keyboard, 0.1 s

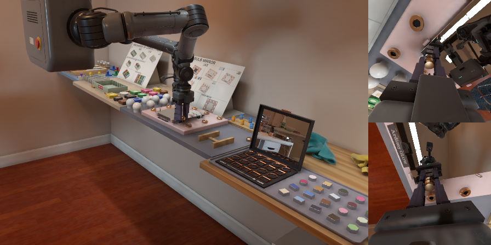R 15 485 1451, 0 100 0, 78 0 63, 27. L -7 486 1665, 0 100 0, -27 0 -96, 27. Base. Camera 543, 2 33 94, 100 -5 0

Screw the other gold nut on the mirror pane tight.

R> e11 x6 L> e10 x6
